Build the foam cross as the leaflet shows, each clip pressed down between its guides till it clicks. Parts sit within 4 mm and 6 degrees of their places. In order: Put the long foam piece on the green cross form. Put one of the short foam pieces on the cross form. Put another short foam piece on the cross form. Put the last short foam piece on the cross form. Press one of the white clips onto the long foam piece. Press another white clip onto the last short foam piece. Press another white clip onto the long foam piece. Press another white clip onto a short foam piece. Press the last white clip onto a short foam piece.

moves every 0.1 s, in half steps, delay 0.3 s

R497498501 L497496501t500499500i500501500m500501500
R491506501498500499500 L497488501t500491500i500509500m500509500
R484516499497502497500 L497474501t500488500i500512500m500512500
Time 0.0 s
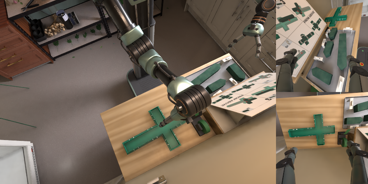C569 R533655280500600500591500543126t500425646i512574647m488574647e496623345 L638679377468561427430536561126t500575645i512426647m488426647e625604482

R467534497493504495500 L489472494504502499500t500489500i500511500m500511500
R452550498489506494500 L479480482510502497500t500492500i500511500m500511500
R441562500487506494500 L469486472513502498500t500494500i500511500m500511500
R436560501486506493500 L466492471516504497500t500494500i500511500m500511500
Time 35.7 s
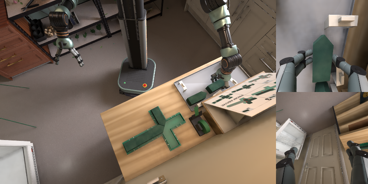C569 R387675367491580441600508495126t500425646i512574647m488574647e391642480 L620725349513599490548485413049t500534646i512469647m488468647e584626417

L499476502t500475491i500522494m500522494
L499452502500498500500
L496418501498488499500t500476492
L491394501498476499500
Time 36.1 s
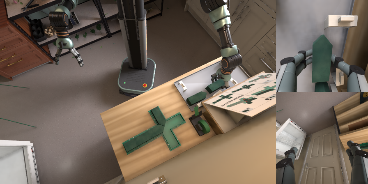C569 R387675367491580441600508495126t500425646i512574647m488574647e391642480 L620725349513599490548485413042t500529645i512470647m488470646e584626417

L482392502500462500500
L478406503501450503500
L474426502501442503500
L475436500500438500500
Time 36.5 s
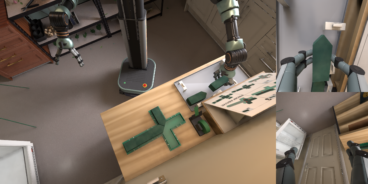C569 R387675367490580441600508495126t500425646i512574647m488574647e391642480 L619710348515598490555484418042t500529645i512470646m488470647e593615422

L475450500500436500500
L473456499500436500500
L473460499500438500500
L472464501500438500500
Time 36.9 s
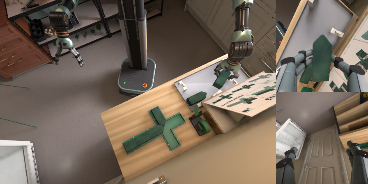C569 R387675367490580441600508495126t500425646i512574647m488574647e391642480 L615695349517599497582484445042t500529645i512470646m488470647e601601421

L468468500499438502500
L466472501500438500500
L466474501500438500500
L464478500500438500500
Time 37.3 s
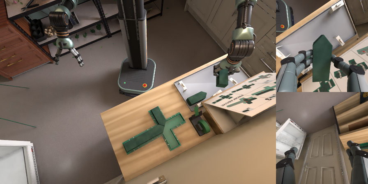C569 R387675367490580441600508495126t500425646i512574647m488574647e391642480 L609687348517598505598484487042t500529645i512470646m488470647e602598419

L461480501500438500500
L455480501500438500500
L450482504500438500500
L443486506500438500500
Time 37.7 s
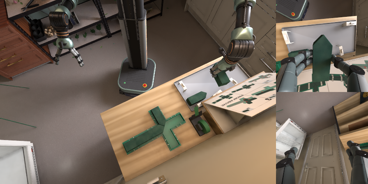C569 R387675367490580441600508495126t500425646i512574647m488574647e391642480 L603682348513599512594484531042t500529645i512470646m488470647e601600417

L446490509500452500500
L457492508500468500500
L473494505500482500500
hold
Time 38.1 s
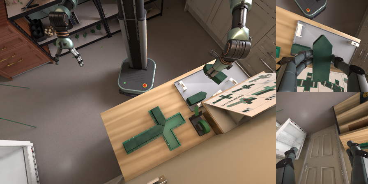C569 R387675367490580441600508495126t500425646i512574647m488574647e391642480 L592679349506599516571484568042t500529645i512470646m488470647e599604416

hold
hold
B502501496
L497496503 B506503485
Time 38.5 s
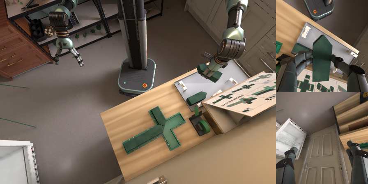C569 R387675367491580441600508495126t500425646i512574647m488574647e391642480 L587679349504598517560484578042t500529645i512470646m488470647e598606416

B513507470
B520510454
B526513441
B529514432
B531515429
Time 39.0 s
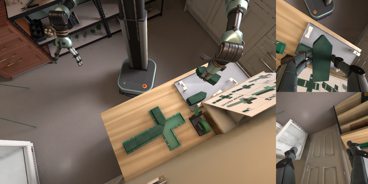C569 R384675369488580441599508491126t500425646i512574647m488574647e393642481 L583679343504599516563484576042t500529645i512470646m488470647e597606409

B531515428
L496494505498500499500 B529514431
L498494506 B524512442
B520510452
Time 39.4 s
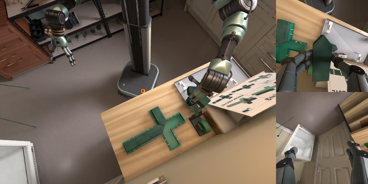C569 R373675373477580444596508473126t500425646i512574647m488574647e402642482 L563679311507598516576484563042t500529645i512470646m488470647e589606374

B513507468
B506503484
hold
hold
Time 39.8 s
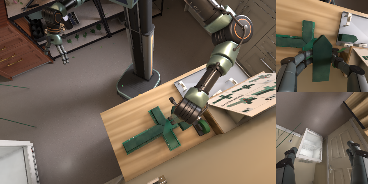C569 R363675379468580449590508457126t500425646i512574647m488574647e410642483 L539679285510598514586484549042t500529645i512470646m488470647e577605343

hold
hold
hold
hold
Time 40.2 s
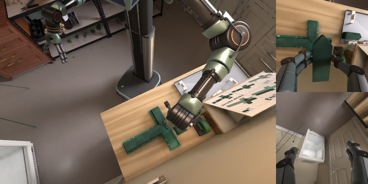C569 R361675382467580450588508454126t500425646i512574647m488574647e412641483 L535679282511599513587484546042t500529645i512470646m488470647e574605338

hold
hold
hold
L500498487
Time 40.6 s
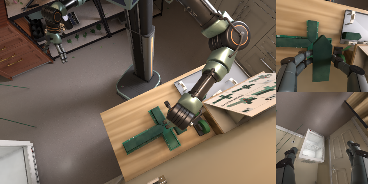C569 R361675381467580450588508454126t500425646i512574647m488574647e412642482 L535679282511599514587484546042t500529645i512470646m488470647e574605339

L499506466
L496526444497500501500
L497550435
L496572446
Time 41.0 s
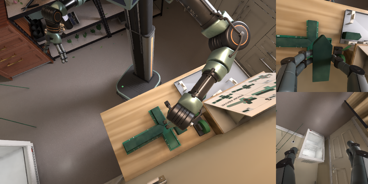C569 R361675382467580450588508454126t500425646i512574647m488574647e412642482 L536679281511599513587484546042t500529645i512470646m488470647e573607338

L495586465498502499500
L498592480
L500594489
L501574498
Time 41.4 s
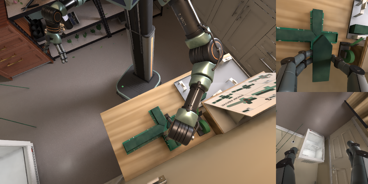C569 R361675381467580450588508454126t500425646i512574647m488574647e412642482 L535689269509599513587485547042t500529645i512470646m488470647e557622335

L500548500
L500522500
hold
hold
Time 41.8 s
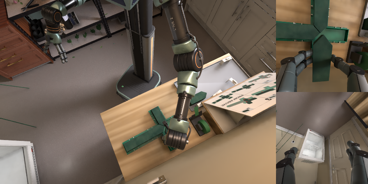C569 R361675381467580450588508454126t500425646i512574647m488574647e412642483 L535708266510599513588485546042t500529645i512470646m488470647e544629333

L501496504
L501498503t500477493i500522493
L499506502498500499500
L499516504
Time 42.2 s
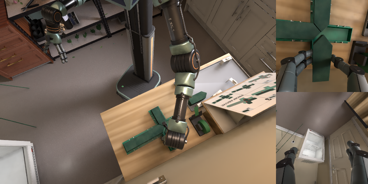C569 R361675381467580450588508454126t500425646i512574647m488574647e412642483 L535711265510599512588485546042t500529645i512470646m488470647e542630333

L497520508
L496518511
L494516511
L497518509
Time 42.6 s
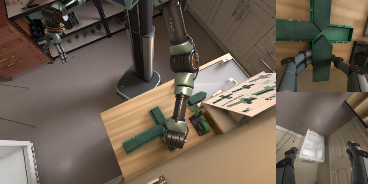C569 R361675381467580450588508454126t500425646i512574647m488574647e412642483 L535713266510599512588486546042t500530645i512471646m488471646e541630333

L499520504
L499522502
L500522500
L500520500
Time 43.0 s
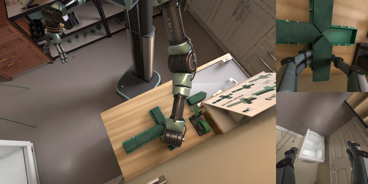C569 R361675381467580450588508454126t500425646i512574647m488574647e412642483 L534718267510599512588486546042t500530645i512471646m488471646e539631334

L502514501
L501506503
hold
hold
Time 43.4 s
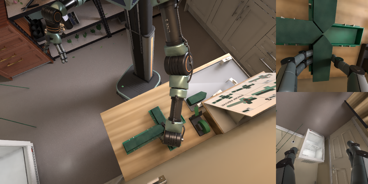C569 R361675381467580450588508454126t500425646i512574647m488574647e412642483 L534724267510599512588486546042t500530645i512471646m488471646e535631332

L499500502t500487497i500511497m500511497
Lt500499500i500501500m500501500
Lt500501500i500498500m500498500
L499498502t500501499i500497500m500497500
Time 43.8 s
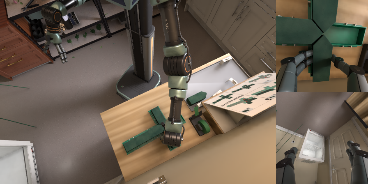C569 R361675381467580450588508454126t500425646i512574647m488574647e412642483 L534725267510599512588486546042t500530645i512471646m488471646e534631331

Lt500502499i500496500m500495500
Lt500505500i500494500m500491501
Lt500506500i500493500m500490501
Lt500504500m500489501
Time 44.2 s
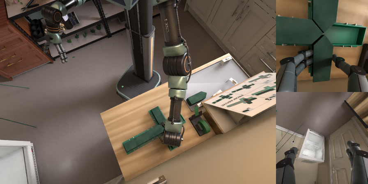C569 R361675381467580450588508454126t500425646i512574647m488574647e412642482 L534725267510599511588486546047t500534645i512469646m488470646e534631331

Li500498500
Lm500499500
L501488503m500502500
L501470503m500503500
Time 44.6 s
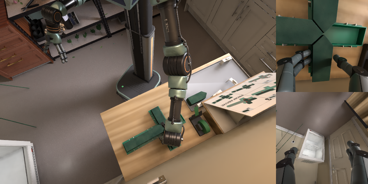C569 R361675381467580450588508454126t500425646i512574647m488574647e412642482 L534725267510599511588486546060t500539645i512463646m488462647e534631331

L498440506499492502500t500509500i500491500m500493500
L494412513501478503500t500517500i500482500m500483500
L486406523501462503500t500523500i500475500m500476500
L481422529502448505500t500527500i500476500m500474499
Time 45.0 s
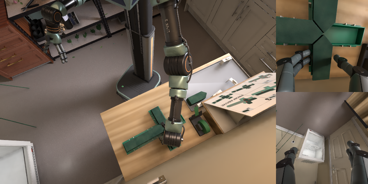C569 R361675381467580450588508454126t500425646i512574647m488574647e412642483 L534722267510599512588486546061t500539645i512462646m488461647e536631332

L478442533504440508500t500520500i500480500m500485500
L478458533504438508500m500489500
L478468533502438507500m500495500
L478476533499440508500
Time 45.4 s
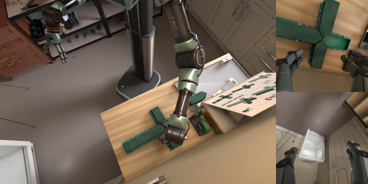C569 R361675381467580450588508454126t500425646i512574647m488574647e412642483 L531706271505599513574487566110t500564646i512437647m488437647e549629337

L477478534499440508500
L477482534499440508500
L477484534498438506500
L477488534498440506500
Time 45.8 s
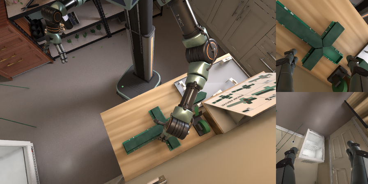C569 R361675381467580450588508454126t500425646i512574647m488574647e412642482 L526699277494599514540490591126t500575645i512426647m488426647e559624341

L477488534497438508500
L477490534495438507500
L477492534496440505500
L476494534496442505500
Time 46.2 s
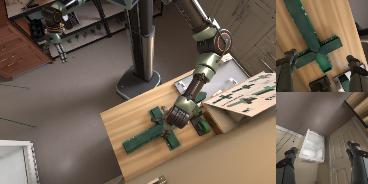C569 R361675381467580450588508454126t500425646i512574647m488574647e412642482 L522696283485599508498492600126t500575645i512426647m488426647e569618345

L476496532494442504500
L479496531494444504500
L479496529495450502500
L484496522497462501500
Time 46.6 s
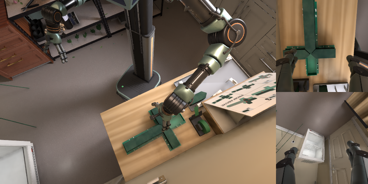C569 R361675381467580450588508454126t500425646i512574647m488574647e412642482 L517695290480598497456494590126t500575645i512426647m488426647e577610348

L491498514497476501500
hold
hold
hold
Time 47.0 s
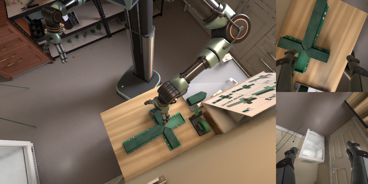C569 R361675381467580450588508454126t500425646i512574647m488574647e412642482 L512694295481597487428496570126t500575645i512426647m488426647e579609352

hold
L499498502 B499500501
B494503509
B485507525
B475511543
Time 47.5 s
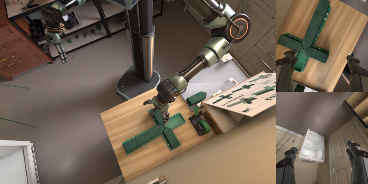C569 R361675381467580450588508454126t500425646i512574647m488574647e412642482 L512694295482597485425496567126t500575645i512426647m488426647e579609352

B466514557
B460516566
B459517568
B462516564
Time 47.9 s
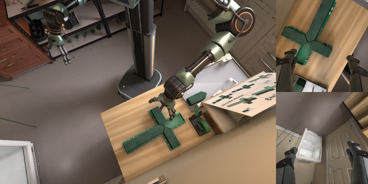C569 R368676377470580448591508460126t500425646i512574647m488574647e414642482 L524694301483597484421496562126t500575645i512426647m488426647e589608362

B466514558
B475510542
B486506526
hold
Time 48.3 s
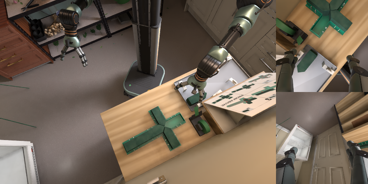C569 R397674369480580443597508478126t500425646i512574647m488574647e419642479 L565694324486597481411496546126t500575645i512426647m488426647e614608396

hold
hold
hold
hold
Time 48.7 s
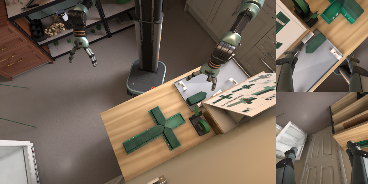C569 R408674367485580441599508486126t500425646i512574647m488574647e421642478 L579694337487597479407496538126t500575645i512426647m488426647e623609412

hold
hold
hold
hold
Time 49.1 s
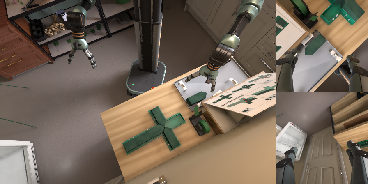C569 R407675365485580442599508486126t500425646i512574647m488574647e421642478 L578694335488597480408496538126t500575645i512426647m488426647e622609411

L499498496500492500500
L502500494498480499500
L506500489496464499500
L507502486494454498500
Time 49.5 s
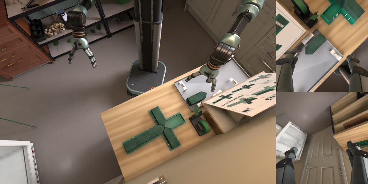C569 R407675366485580442599508486126t500425646i512574647m488574647e421642478 L578694336488597480408496538126t500575645i512426647m488426647e623609411

L506506483494448498500
L507512481494446498500
L505520480495446496500
L507530479495448496500
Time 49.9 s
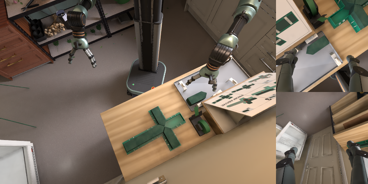C569 R407675366485580442599508486126t500425646i512574647m488574647e421642478 L579695333493597476401497516126t500575645i512426647m488426647e620613413

L507552481495450496500
L505568485495456496500
L501566492497472497500
L501548498499488497500
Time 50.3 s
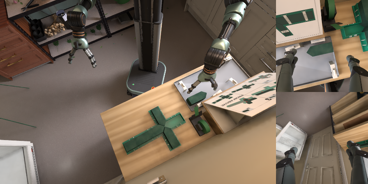C569 R407675366485580442599508486126t500425646i512574647m488574647e421642478 L581699328505596472402499478126t500575645i512426647m488426647e610626416

L501524503
L499508502
hold
hold
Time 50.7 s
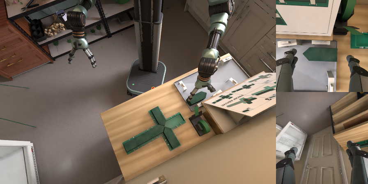C569 R407675366485580442599508486126t500425646i512574647m488574647e421642478 L582712326513595472410500457126t500575645i512426647m488426647e596637416

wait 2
L500498500
hold
L502498501
hold
